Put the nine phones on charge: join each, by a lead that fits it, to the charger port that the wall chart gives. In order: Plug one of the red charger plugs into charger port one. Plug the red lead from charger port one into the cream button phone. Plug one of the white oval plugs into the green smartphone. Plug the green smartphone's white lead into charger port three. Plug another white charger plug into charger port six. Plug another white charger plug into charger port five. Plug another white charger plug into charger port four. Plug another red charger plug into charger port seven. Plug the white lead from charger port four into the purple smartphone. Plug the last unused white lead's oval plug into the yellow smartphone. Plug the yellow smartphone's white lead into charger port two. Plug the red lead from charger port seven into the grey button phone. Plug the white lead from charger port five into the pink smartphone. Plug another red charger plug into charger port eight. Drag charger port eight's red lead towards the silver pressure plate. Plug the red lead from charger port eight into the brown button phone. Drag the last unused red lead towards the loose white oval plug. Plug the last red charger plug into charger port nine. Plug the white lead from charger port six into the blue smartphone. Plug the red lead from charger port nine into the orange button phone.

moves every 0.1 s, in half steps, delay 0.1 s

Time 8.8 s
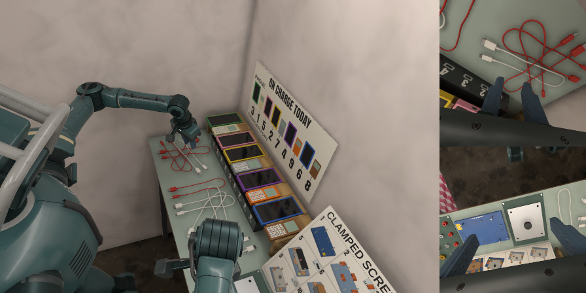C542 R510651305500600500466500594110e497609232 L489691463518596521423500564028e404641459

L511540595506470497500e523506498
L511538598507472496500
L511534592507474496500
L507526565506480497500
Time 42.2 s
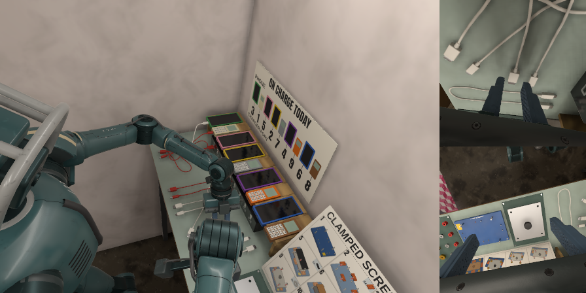C542 R510651305500600500466500594110e498608232 L520709379507594467598500521027e451654437

L501526499500498500500e503502497
L500514500e500500500
L500506500e500500500
Le500500500
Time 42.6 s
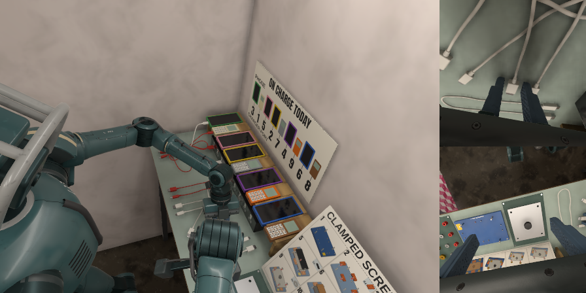C542 R510651305500600500466500594110e498608232 L521714379507594467598500522027e451656436

hold
L500504500500500500480
hold
hold
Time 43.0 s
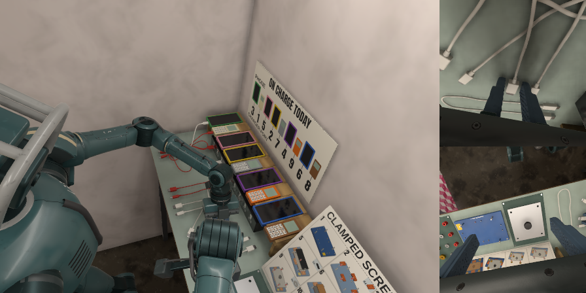C542 R509651305500600500466500594110e498608232 L520714379507594466598500522016e451656436

L500504500
hold
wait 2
L500496500
L500486503500496500500
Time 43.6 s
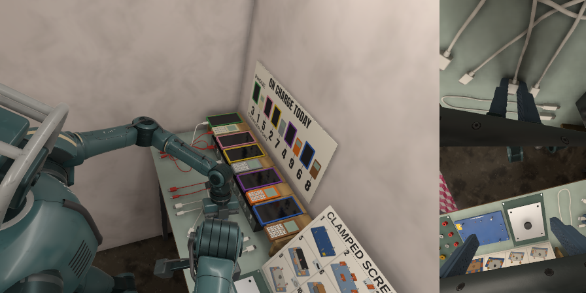C542 R510651305500600500466500594110e498608232 L520714379507594466597500522015e451656436

L500466511500480500500
L500452525500460500500
L498456549497436500500
L496468571497416500500
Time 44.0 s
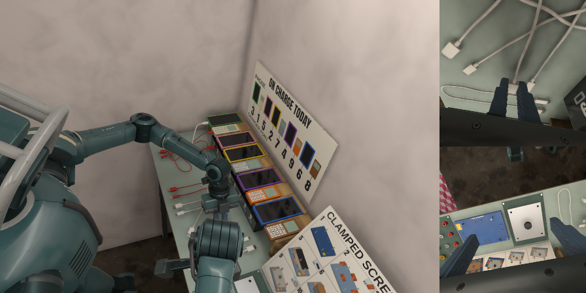C542 R510651305500600500466500594110e498608232 L520706383515594469590500543015e446652442

L496480582499406499500
L500488583500406500500
L500496586500406500500e467488521
L503504586500406500500e476490515
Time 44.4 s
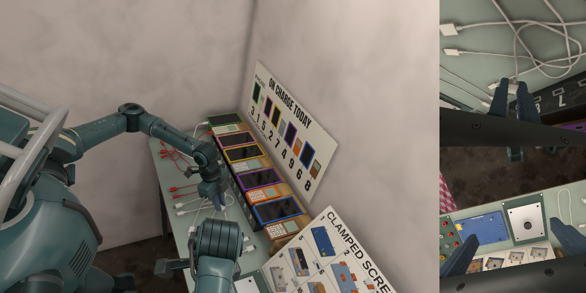C542 R510651305500600500466500594110e498608232 L520702401532593485540500592015e436650448

L508514584499408499500e493500504
L513522574501414499500e504510496
L517528553501440499500e517510489
L522528529500466500500
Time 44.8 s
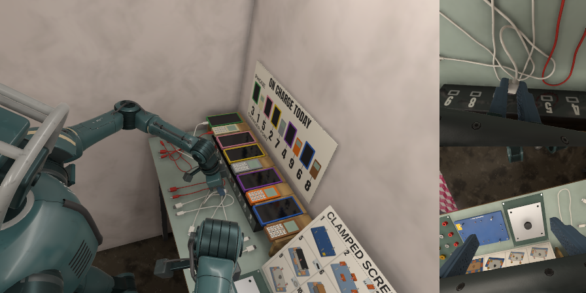C542 R510651305500600500466500594110e498608232 L522705419535593509475500597015e436651448

L518520513500486500500
L510510504
hold
hold
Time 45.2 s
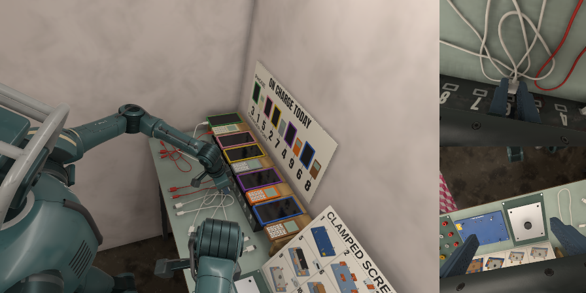C542 R510651305500600500466500594110e498608232 L526709421534593512466500594015e438652447

hold
hold
L503500500
L506498500501500499500
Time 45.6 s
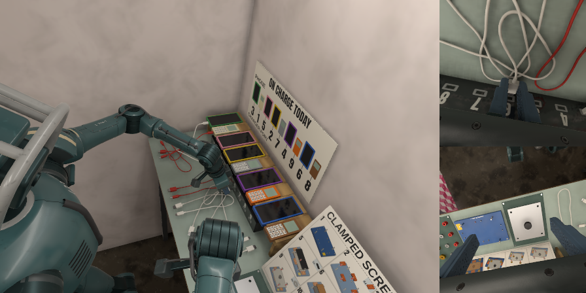C542 R510651305500600500466500594110e498608232 L526709421534593512466500594015e439652447

L507498502500500497500
L508498503
L510500504
L510500502
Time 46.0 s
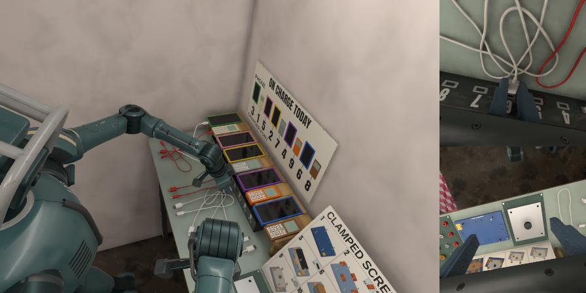C542 R510651305500600500466500594110e498608232 L528709422535593512466501594015e439652446

L508500503
L510500504
L513500504
L515500507
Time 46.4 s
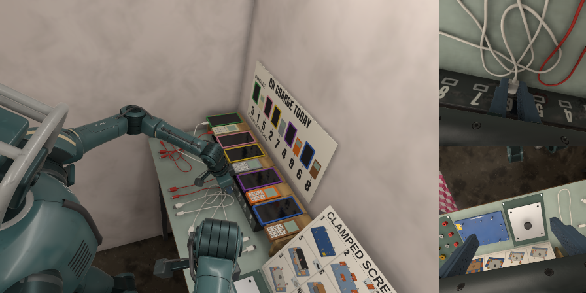C542 R509651305500600500466500594110e498608232 L529709422534593512466500594015e440652445

L517502506
L518502507
L517502506
L513500504
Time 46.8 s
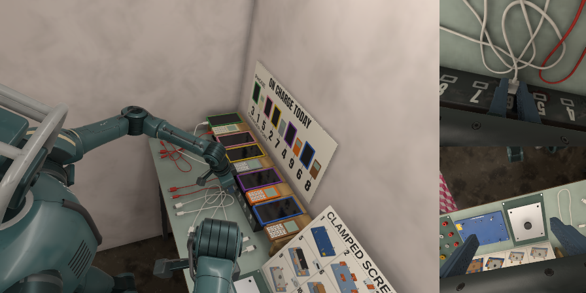C542 R509651305500600500466500594110e498608232 L530709423534593512466500594015e442652445

hold
L513502504501500496500
hold
hold
L507500502500500497500
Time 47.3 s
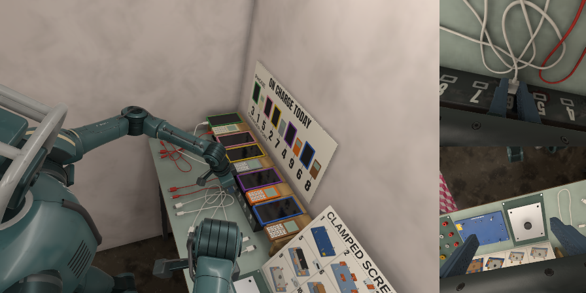C542 R509651305500600500466500594110e498608232 L530709423534593512466500594015e442652445

L500500500500500500512
hold
hold
hold
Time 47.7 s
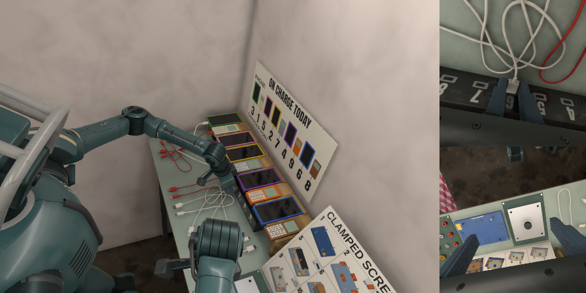C542 R510651305500600500466500594110e498608232 L530709423534593512466500594027e442652445

L499500499
L496494499
L493486498500504500500
L483472494500520500500
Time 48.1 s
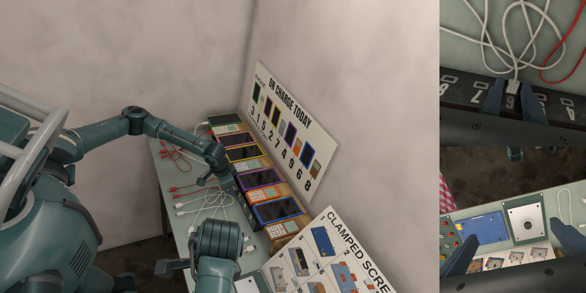C542 R510651305500600500466500594110e498608232 L530708423534593512466500594027e441652445

L472464488500542500500
L461470485499568501500
L454480481499590501500
L449488479501598501500e454490522
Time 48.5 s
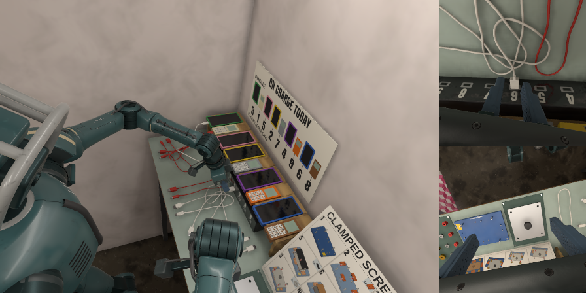C542 R510651305500600500466500594110e498608232 L524702420536593501497500600027e434650450

L447490479501600501500e463490516
L447494479500600500500e474494511
L447496479499600501500
L447498479501600501500
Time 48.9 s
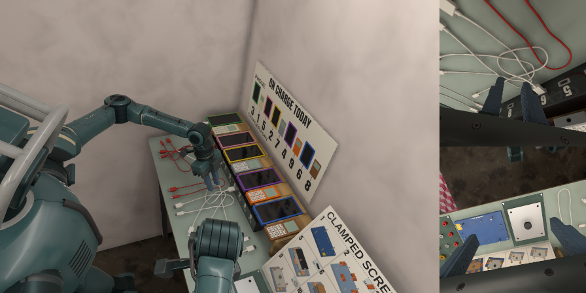C542 R510651305500600500466500594110e498608232 L510700415524593474574500568027e425648454

L445500478501602501500
L447502476501602501500
L448502478500600500500
L445504478500600500500e519496493
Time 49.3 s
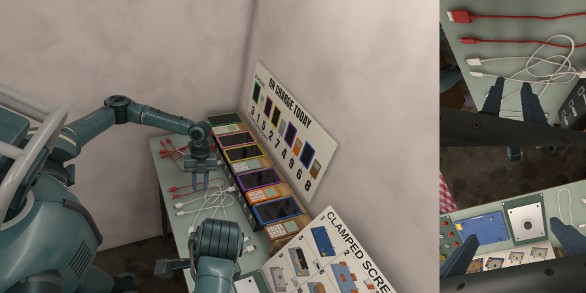C542 R510651305500600500466500594110e498608232 L498699411499594465600500496027e427649453

L445508478500600500500e519496493
L449512479501598499500e521504490
L455518482500592500500e523506489
L469516488500568500500
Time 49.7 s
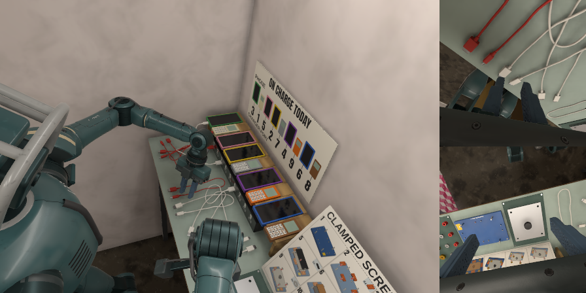C542 R510651305500600500466500594110e498608232 L487701406476594476570500428027e432649451

L485512493500540500500
L493506498500518500500
hold
L500500500
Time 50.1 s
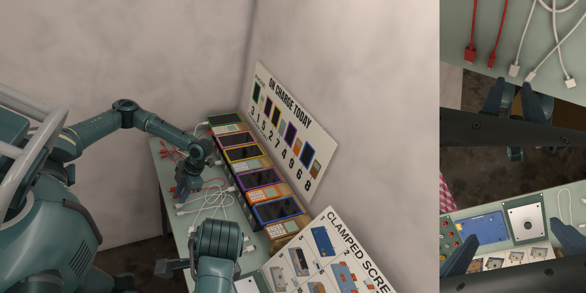C542 R510651305500600500466500594110e498608232 L483704405470594483548500412027e433650450

hold
L501502499
L500508500
L500518500
L503532500
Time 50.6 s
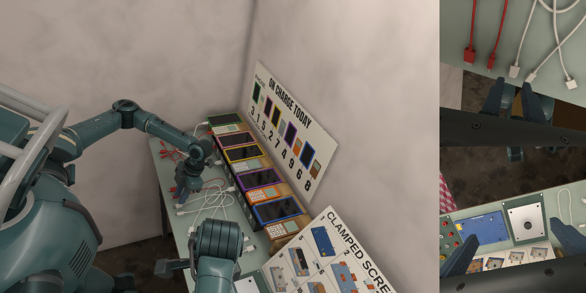C542 R510651305500600500466500594110e498608232 L483706405470594483548500413027e433651450

L503542500
L500536500
L500526500
L500516500
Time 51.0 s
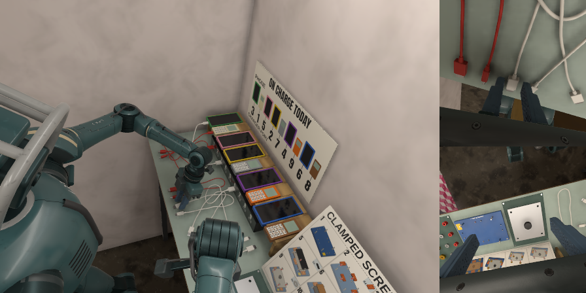C542 R510651305500600500466500594110e498608232 L484713405470594483548500413027e433653449

L500508500
L500504500500500500480
hold
L500504500500500500500
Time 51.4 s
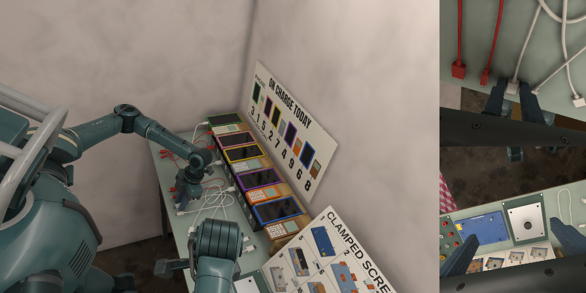C542 R510651305500600500466500594110e498608232 L484714405470594483548500413016e433654449

hold
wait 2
L500496500
L501486499500496500500
L506470503500476500500
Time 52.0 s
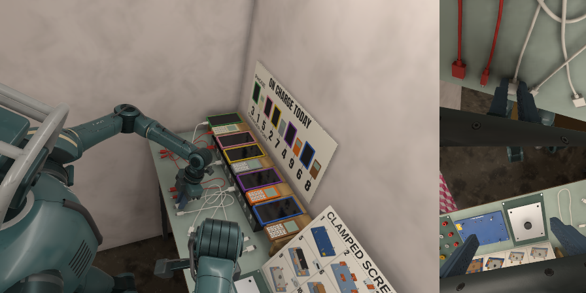C542 R510651305500600500466500594110e498608232 L484713405470594483549500413015e433654449

L511458509500452500500
L521462519500428500500e471482516
L532470527500410500500e467480518
L539478532500402500500
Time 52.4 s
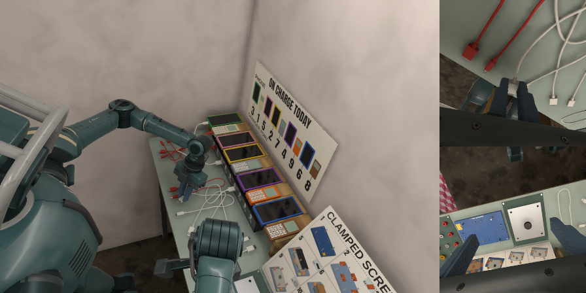C542 R510651305500600500466500594110e498608232 L488705408482594471586500449015e428650452

L540486533500400500500
L540490533500402500500
L542494535501400499500
L542496535501402499500e477488508
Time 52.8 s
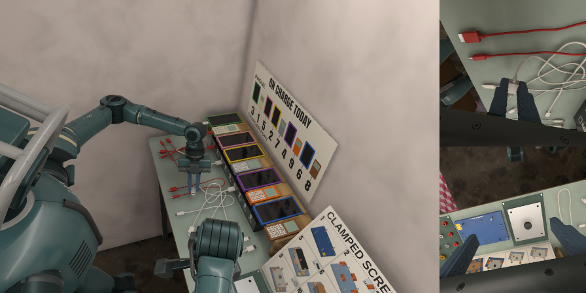C542 R510651305500600500466500594110e498608232 L496702415504594466599500514015e422649455

L542498535500402500500
L543500533500402500500
L542504535500402500500
L542504535500402500500
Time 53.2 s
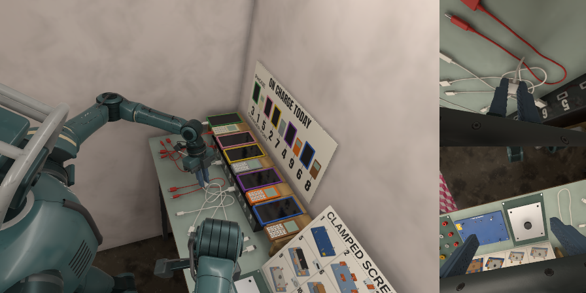C542 R510651305500600500466500594110e498608232 L506702423526594479562500578015e419648456

L542508532501400499500
L543514530501400499500
L541518528500408500500e547508482
L535522522500432500500e544504482
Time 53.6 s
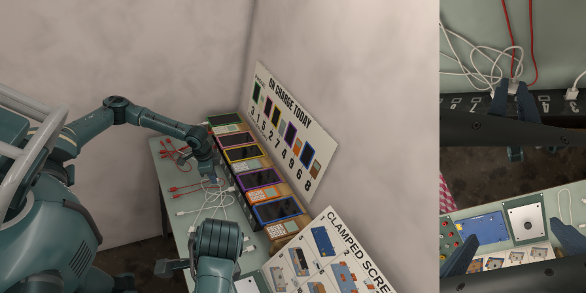C542 R510651305500600500466500594110e498608232 L517705430533594506484500599015e427650453

L528524515501460499500
L520518509500480497500
L510510504
L504504501500500500500
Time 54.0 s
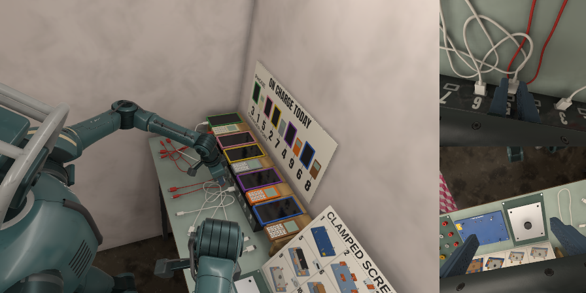C542 R510651305500600500466500594110e498608232 L521709432532594512465500594015e432651450

hold
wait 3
L501500501
L506500503
L508500503500500497500
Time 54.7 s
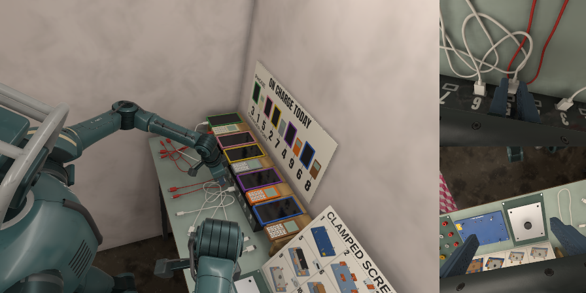C542 R510651305500600500466500594110e498608232 L522709433532594512465500594015e433651450

L508498503
L508500503
L511500503
L511500503
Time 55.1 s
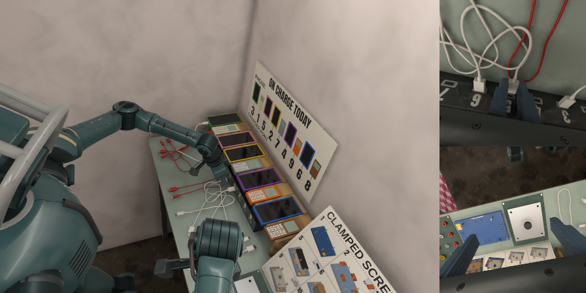C542 R510651305500600500466500594110e498608232 L523709433533594512465500594015e433652450

L510500504
L511500506
L515500507
L515500507
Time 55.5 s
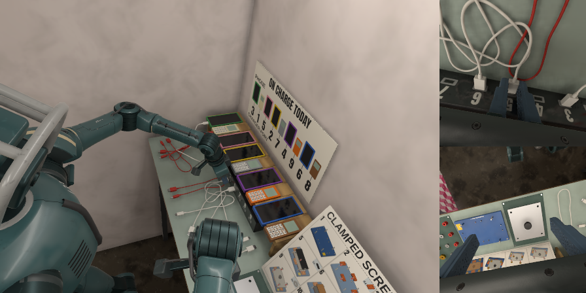C542 R509651305500600500466500594110e498608232 L525709434532594512465500594015e435652449

L518500507
L518500507
hold
hold
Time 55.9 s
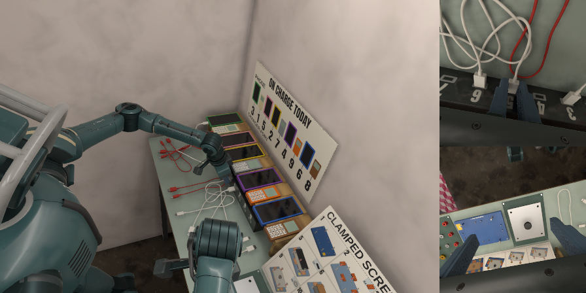C542 R509651305500600500466500594110e498608232 L526709434532594512465500594015e436652448

hold
L506500503500500497500
L501500501500500500512
L500500500
hold
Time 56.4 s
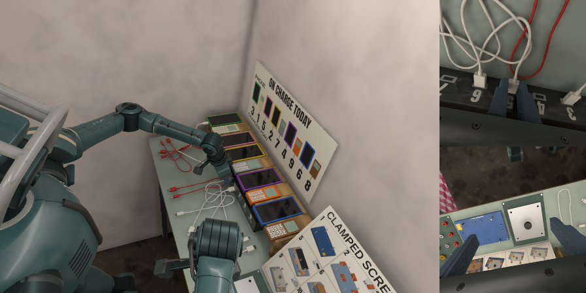C542 R510651305500600500466500594110e498608232 L526709434531594512465500594015e436652448

hold
L499500501
L497494500
L493486496500504500500
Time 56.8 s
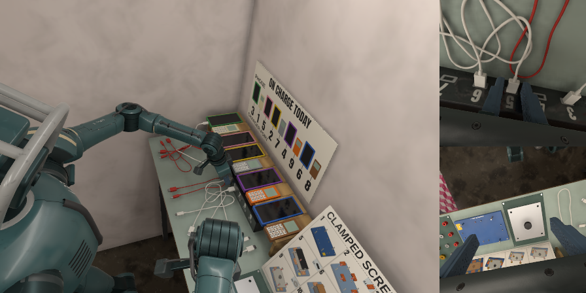C542 R510651305500600500466500594110e498608232 L526709434531594512465500594027e436651448

L480470483500522500500
L469460466500544500500
L464466446500568500500
L460478427500588500500
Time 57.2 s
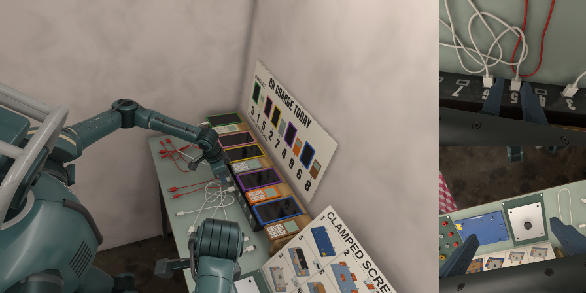C542 R510651305500600500466500594110e498608232 L521702429534594504489500599027e430649452

L456488417499598501500e477490511
L455494416499600501500
L456496414500600500500
L458500413499598501500
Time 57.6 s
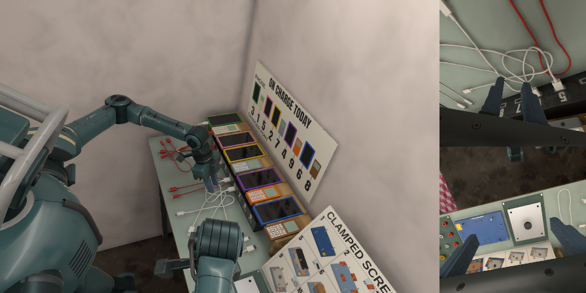C542 R510651305500600500466500594110e498608232 L512699413529594483552500586027e427648453

L458502410499600501500
L459506414499600501500
L459512417500600500500e549506475
L463518424499592499500
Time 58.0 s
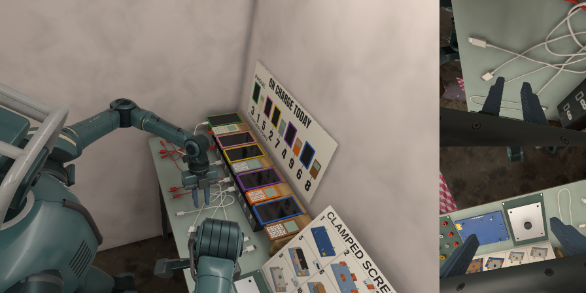C542 R510651305500600500466500594110e498608232 L502700394509594467597500526027e432650450

L474518444497570500500
L485516470499540501500
L495508489500518500500
hold
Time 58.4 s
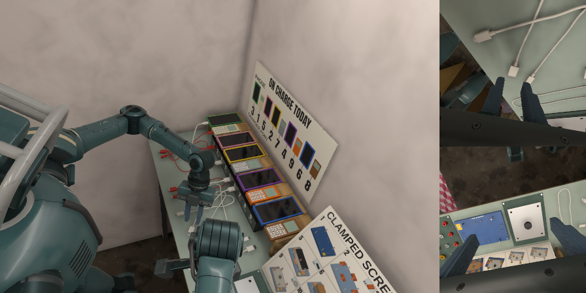C542 R510651305500600500466500594110e498608232 L496704381490594467596500472027e441653445

hold
L501508501
L501518501
L500532500
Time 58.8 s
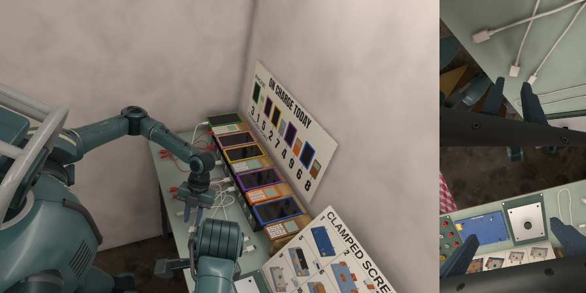C542 R510651305500600500466500594110e498608232 L496704381490594467596500471027e441653445

L500540500503500500500
L501536501
L501526501
L500516500
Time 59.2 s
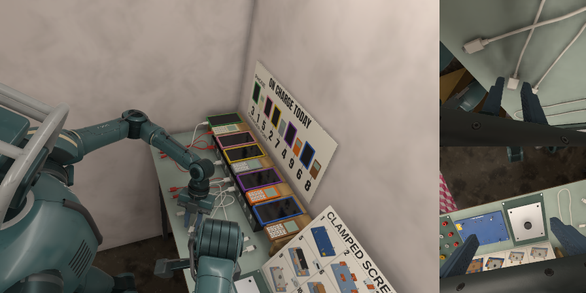C542 R510651305500600500466500594110e498608232 L496713381490594468596500471027e441657444

L500508500
hold
L500502500500500500480
hold
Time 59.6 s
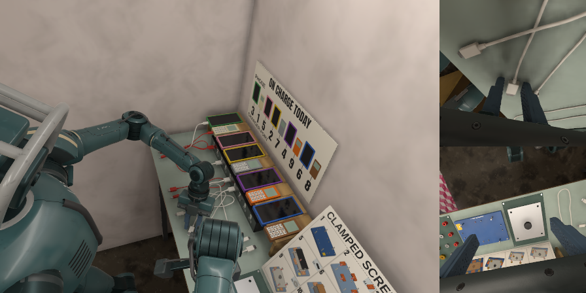C542 R510651305500600500466500594110e498608232 L496714381490594468596500471026e441657444

hold
hold
hold
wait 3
L500494500500498500500
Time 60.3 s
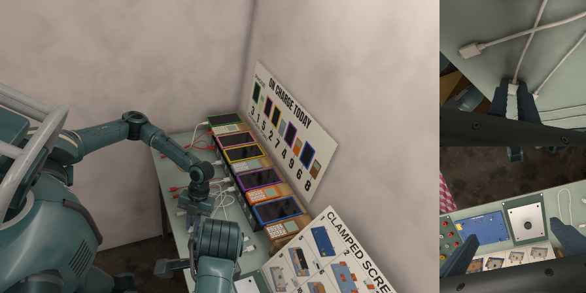C542 R510651305500600500466500594110e498608232 L496714381490594468596500471015e441657444

L501484504500494500500
L505466520501476499500
L509452538501452499500e466472528
L514456564500428500500e450470535
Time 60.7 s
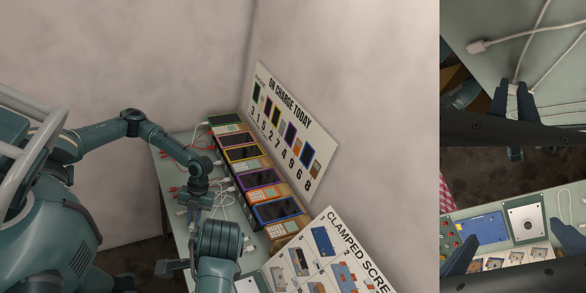C542 R510651305500600500466500594110e498608232 L498707386497594467600500491015e437653447

L518470585499412501500e437476536
L521480597499404499500
L522488601501402499500
L524494602500402500500
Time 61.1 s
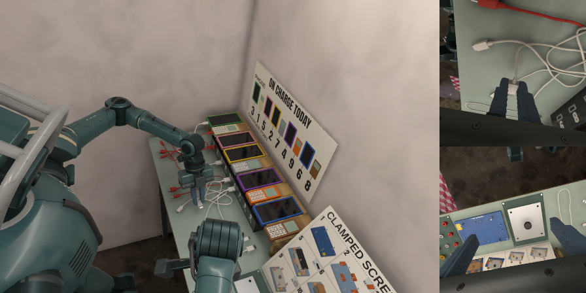C542 R510651305500600500466500594110e498608232 L502702404517594471586499551015e426650453

L525498601500402500500
L525500598500402500500
L527504599501400499500e494492503
L529512597501404499500e507498499
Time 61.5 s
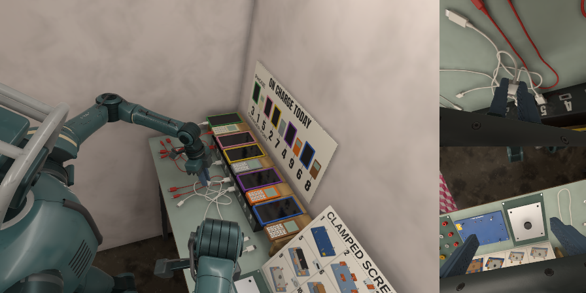C542 R510651305500600500466500594110e498608232 L507702426532594491527500596015e418649456

L532518588501410499500e524502493
L531526564500432500500e531510489
L530526537500460500500
L520522517500482500500
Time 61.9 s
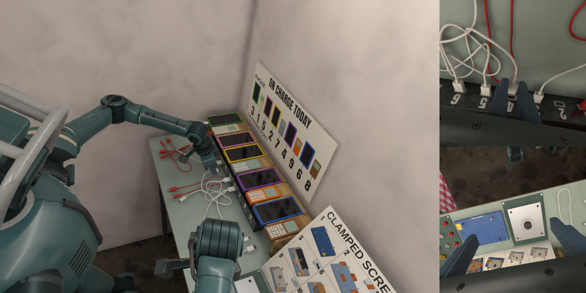C542 R510651305500600500466500594110e498608232 L515707443531594511467500594015e424650454

L511512506
hold
hold
hold
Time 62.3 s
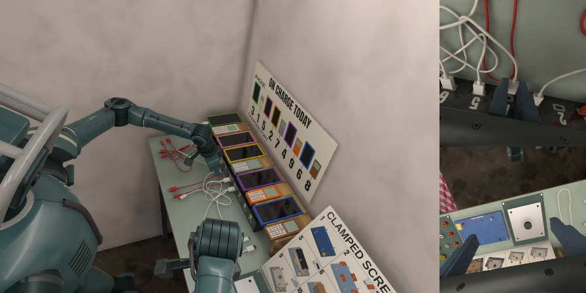C542 R510651305500600500466500594110e498608232 L517709444531594512465500594015e426651453

hold
L500500500
L503500500
L504500501
L507500502
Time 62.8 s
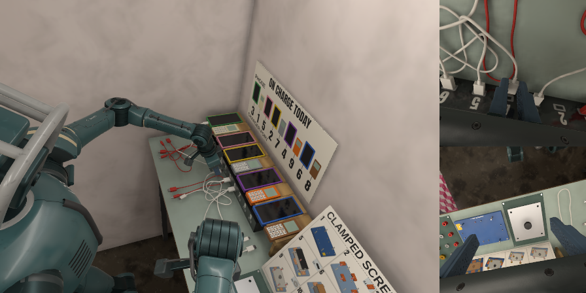C542 R510651305500600500466500594110e498608232 L517709444531594512465500594015e426651453

L510502502500500497500
L510502502
L508500503
L510500504
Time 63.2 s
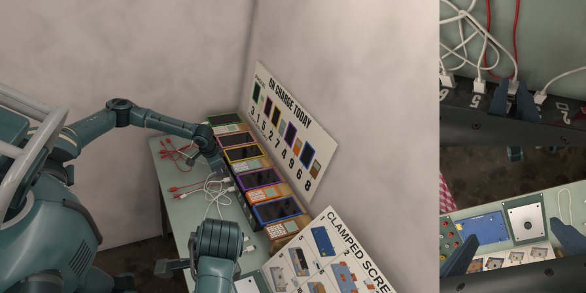C542 R510651305500600500466500594110e498608232 L519709445533594512465500594015e427651453

L510500504
L513500504
L514500506
L515500507
